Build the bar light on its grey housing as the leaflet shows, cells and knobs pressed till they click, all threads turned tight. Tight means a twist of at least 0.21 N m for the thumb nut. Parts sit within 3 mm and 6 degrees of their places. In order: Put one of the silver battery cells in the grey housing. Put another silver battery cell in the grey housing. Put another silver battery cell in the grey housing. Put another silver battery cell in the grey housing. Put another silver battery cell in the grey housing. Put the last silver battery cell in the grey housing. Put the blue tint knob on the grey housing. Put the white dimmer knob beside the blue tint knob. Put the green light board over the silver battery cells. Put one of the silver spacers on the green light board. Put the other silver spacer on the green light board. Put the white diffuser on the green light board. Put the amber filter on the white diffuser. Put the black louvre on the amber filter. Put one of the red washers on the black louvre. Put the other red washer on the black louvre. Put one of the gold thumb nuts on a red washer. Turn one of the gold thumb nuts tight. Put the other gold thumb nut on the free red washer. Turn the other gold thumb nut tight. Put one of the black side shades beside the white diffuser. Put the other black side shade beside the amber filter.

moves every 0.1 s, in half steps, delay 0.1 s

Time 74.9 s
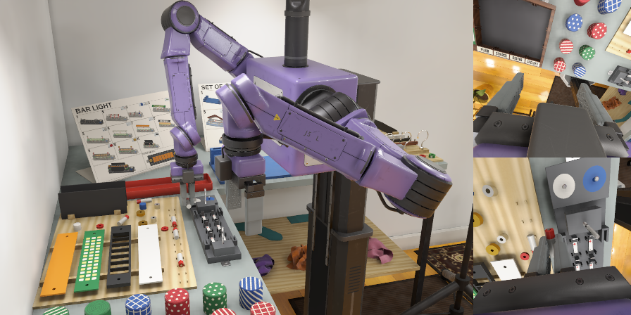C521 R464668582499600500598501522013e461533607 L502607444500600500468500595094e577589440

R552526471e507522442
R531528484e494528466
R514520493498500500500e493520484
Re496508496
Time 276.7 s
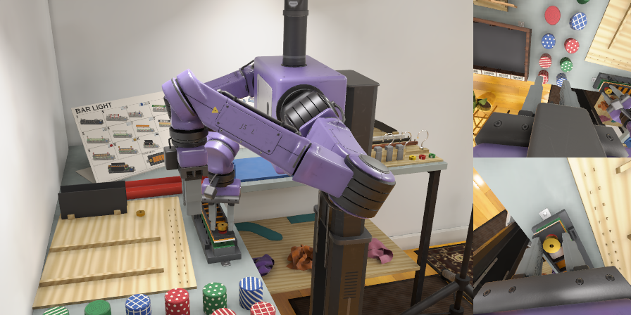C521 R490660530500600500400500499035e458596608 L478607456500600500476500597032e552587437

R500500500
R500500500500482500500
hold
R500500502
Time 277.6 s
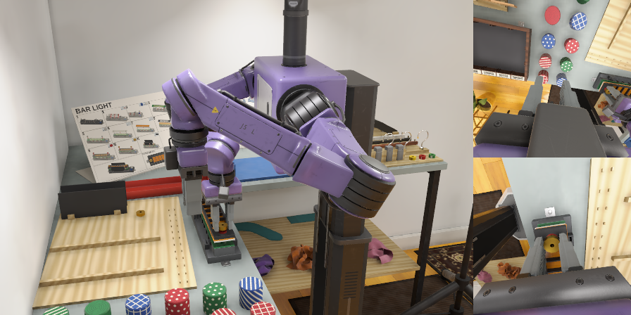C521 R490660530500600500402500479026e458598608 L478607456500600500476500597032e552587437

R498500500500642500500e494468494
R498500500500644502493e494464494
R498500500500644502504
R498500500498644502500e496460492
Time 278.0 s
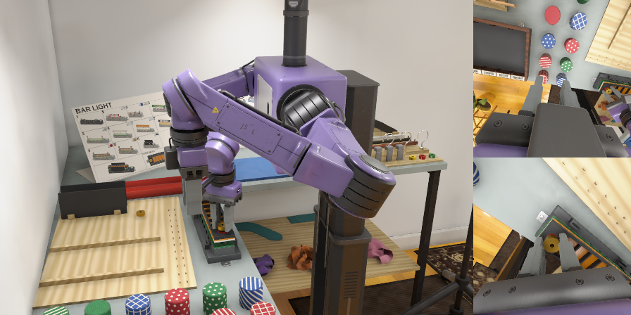C521 R490660530500600500416500555026e457593607 L478607456500600500476500597032e552587437

R498498500498644500500e499462490
R498498500500644500500
R498498500500644500500e501462490
R498498500500646500500
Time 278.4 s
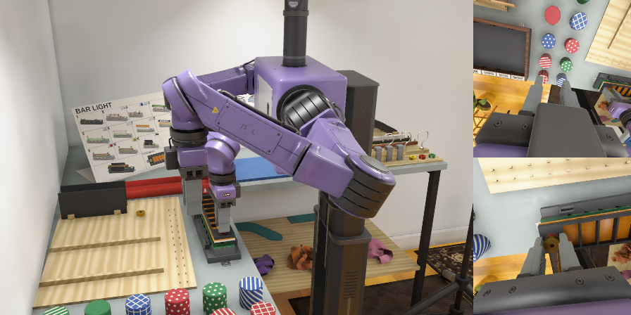C521 R490660530500600499484501599026e457586605 L478607456500600500476500597032e552587437

R500498498498646500500e503462486
R500498498498644500500
R500498498498644500500e507460484
R500498498498644500500
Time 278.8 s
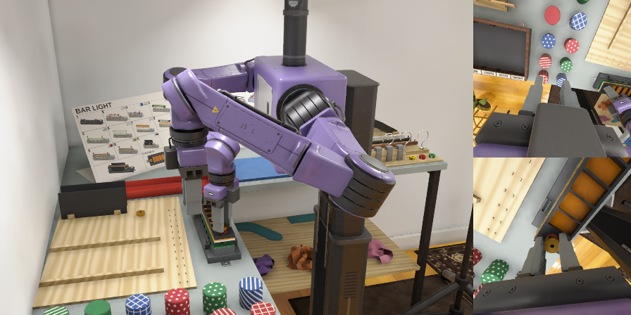C521 R490660531500600500563500578025e457579603 L478607456500600500476500597032e552587437

R500498498498644500500e511454483
R500498498498644500500e513452483
R500498498500644500500e515454481
R498498498500644500500e517452481
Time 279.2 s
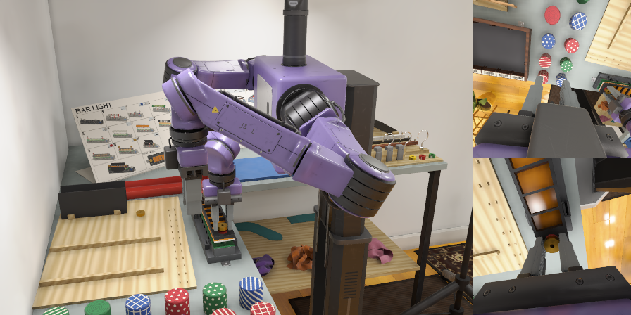C521 R490660531500600500600500506025e459571601 L478607456500600500476500597032e552587437

R498498498500644500500e519452481
R498496496498646500500e521450481
R498496498498646500500
R498496498498644502500e529446478
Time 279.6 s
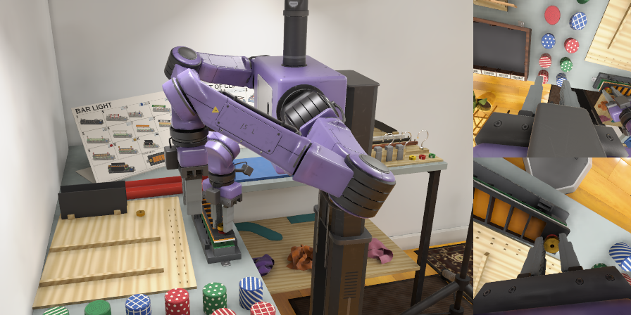C521 R490660531500600500572500430025e462564598 L478607456500600500476500597032e552587437

R498496498500644502500
R498496498500644502500e535448476
R498496498498620500500
R498496498498576500500
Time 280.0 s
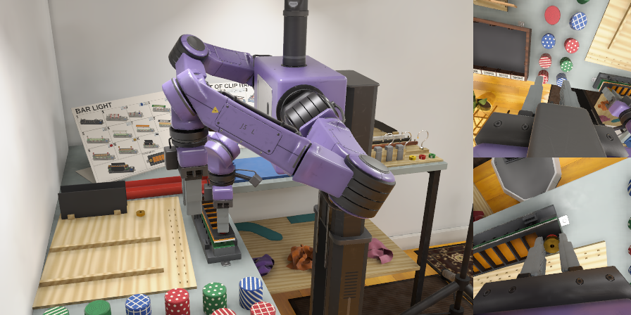C521 R490660531500600500497500400025e467555594 L478607456500600500476500597032e552587437

hold
hold
hold
hold
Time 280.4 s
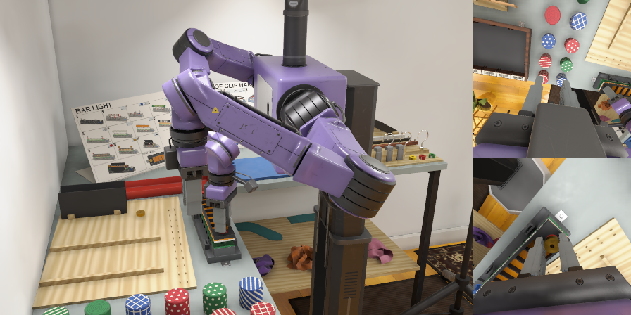C521 R490660531500600500464500407025e469552592 L478607456500600500476500597032e552587437

R498496498500452502510e485516509
R498496498500406502500
R498498500500370502500e465546526
R498502502500358500500
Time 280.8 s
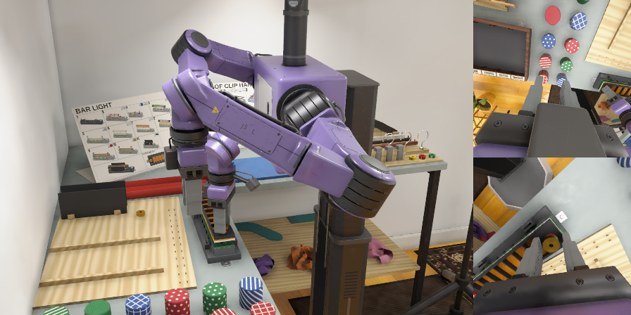C521 R490660530500600500484500401035e468553593 L478607456500600500476500597032e552587437

R500502502500356500500e467556526
R500500500502356500500
R500500500502356502500e475554523
R500500500502356502500
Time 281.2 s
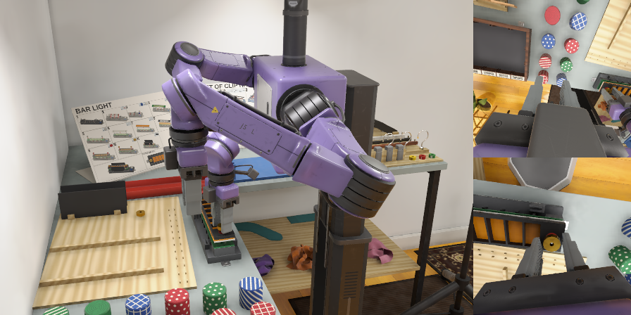C521 R490660530500600500569500428035e461564598 L478607456500600500476500597032e552587437

R500500500500356500500e481552521
R500500502500356500500e485548517
R500502502500356500500e485548521
R500502502500356502500e489546515
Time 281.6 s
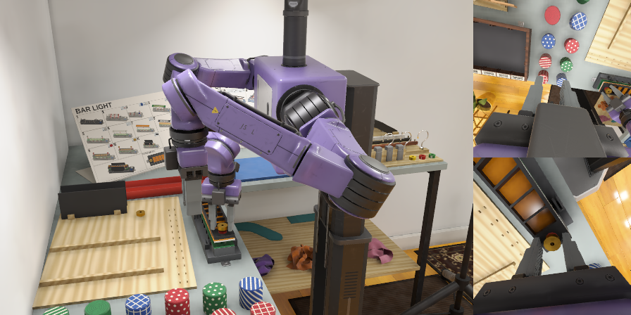C521 R490660530500600500600500492035e459570600 L478607456500600500476500597032e552588437

R500500500502356502500e491546514
R500500500502356502500
R500500500502356500500e495544512
R500502500500356500500
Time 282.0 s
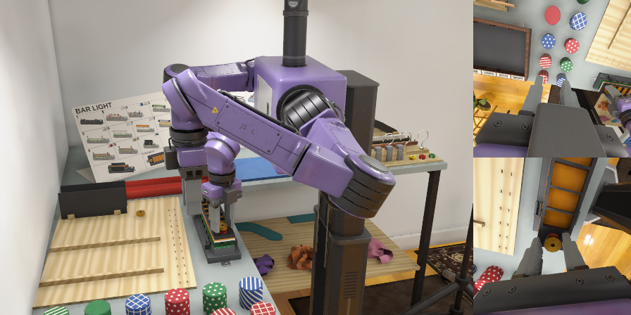C521 R490660530499600500573501569035e457578603 L478607456500600500476500597032e552587437

R500500500500356500500e497548514
R500500502500356500500
R500500500500356500500e499544514
R500502500500356500500e501540510
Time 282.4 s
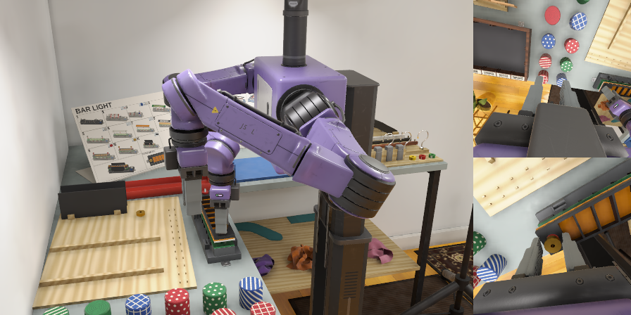C521 R490660530500600499498501600035e457585605 L478607456500600500476500597032e552587437

R500500500500356502500e504542508
R500500502500356502500
R500500502500356502500e506538506
R502502502502356500500e506538508
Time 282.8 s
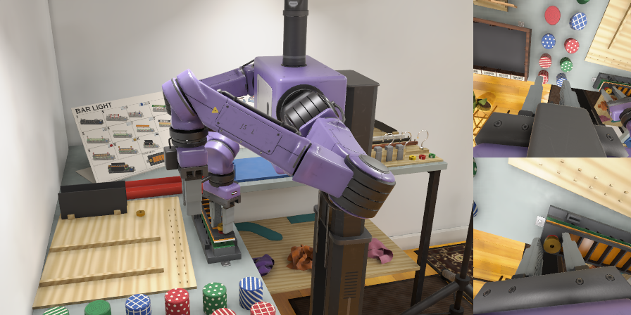C521 R490660530500600499418500558035e457593607 L478607456500600500476500597032e552587437

R502502500502356500500
R500500500502364500500e508534504
R500500500500402500500
hold
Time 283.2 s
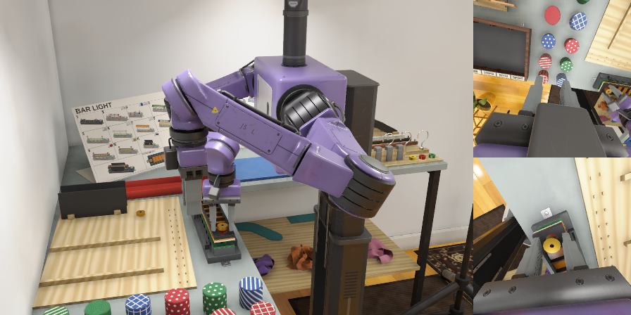C521 R490660530500600500402500480035e458599608 L478607456500600500476500597032e552587437

hold
R500500500500496500500
hold
R500500500
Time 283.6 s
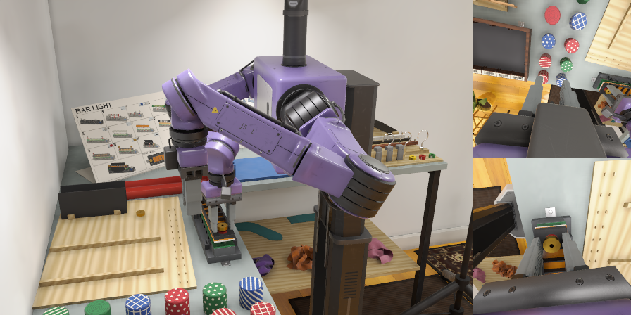C521 R490660530500600500406500466035e458600608 L478607456500600500476500597032e552587437

hold
R500500502500526500485
R500500502500570500500e496484498
R498500500500610500500
R498500500500634500500e494468492
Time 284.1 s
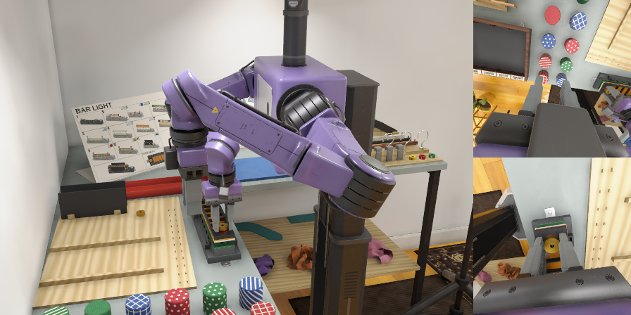C521 R490660530500600500402500479026e458598608 L478607456500600500476500597032e552587437

R498500500500642500493e494466492
R498500500500644500504e494466494
R498498500500644500500e497464490
R498498500500644502500e496462492
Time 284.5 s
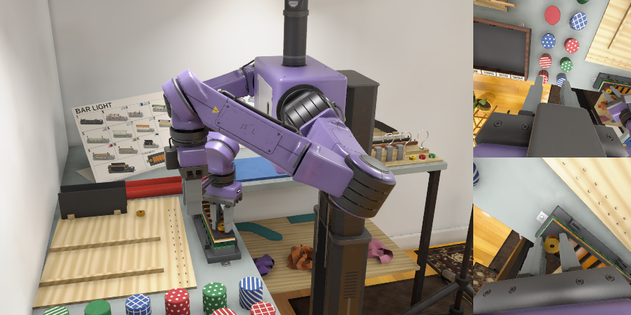C521 R490660530500600500416500554026e457593607 L478607456500600500476500597032e552587437

R500498500500644502500
R500498500500646502500e499458490
R500498500498646500500
R500498500498644500500e500464492
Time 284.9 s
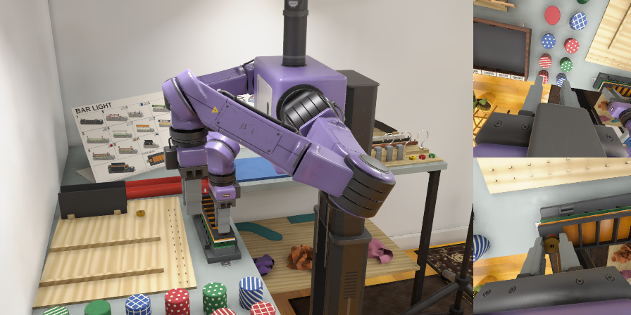C521 R490660530500600500495500600026e457585605 L478607456500600500476500597032e552587437

R500498500498644500500
R500498498500644500500e505460486
R500498498500644500500
R500498498500644500500e507458486
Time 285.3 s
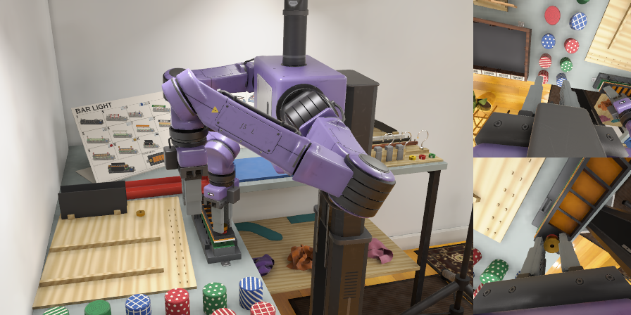C521 R490660530500600500562500578026e457580603 L478607456500600500476500597032e552587437

R498498498498644500500
R498498498498646500500e511458485
R498498500498646500500
R498498500500644500500e515454483
